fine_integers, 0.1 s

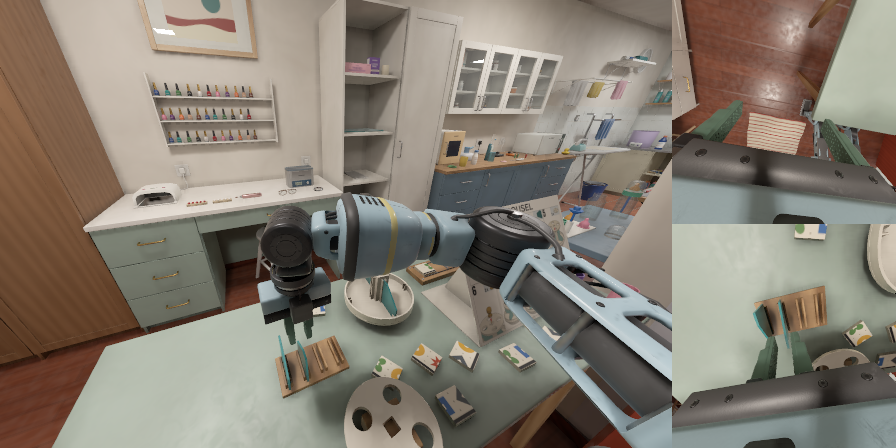R 503 -78 114, 0 0 -100, 3 -100 0, 20. L 344 429 169, 1 0 -100, 0 -100 0, 110. Base. Camera 213 -34 480, 83 -33 -44, -37 -93 0
50281,-7789,11436,31378,506,-11,1977,34404,42852,16930,-31396,10,-162,11000,0,0,0

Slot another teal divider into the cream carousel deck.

50244,-7882,10736,31376,509,-11,1977,34411,42873,16924,-31396,10,-162,11000,-12,-2,0
